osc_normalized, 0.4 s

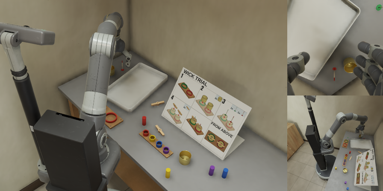R 649 127 183, 4 1 -100, -19 98 0, 95, tips 0 -65 176, 30 53 178, 0 53 178, -30 53 178. Base. Camera -742 -513 1339, 70 24 -68, 33 -94 1

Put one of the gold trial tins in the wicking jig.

[0.400, 0.375, -0.097, 0.011, -0.034, 0.213, -0.05, 0.000, 0.062, 0.004, 0.000, -0.042, 0.000, 0.000, -0.042, 0.000, 0.000, -0.042, 0.000, 0.000, 0.000, 0.000]
